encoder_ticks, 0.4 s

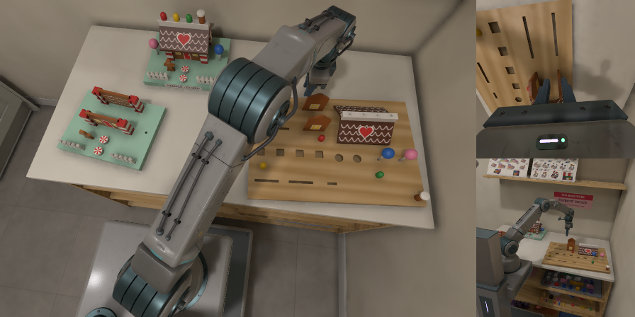R joints 26 49 -3 66 3 65 -124, 631 -299 153, 0 1 -100, 100 7 0, 22. Torso joints 523. Base. Camera 144 -149 797, 34 5 -94, 13 -99 0
2344,2610,2010,2799,2083,2787,642,22,523,0,0,2048

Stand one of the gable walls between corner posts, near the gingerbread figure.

2385,2690,2016,2660,2076,2845,602,22,523,0,0,2048
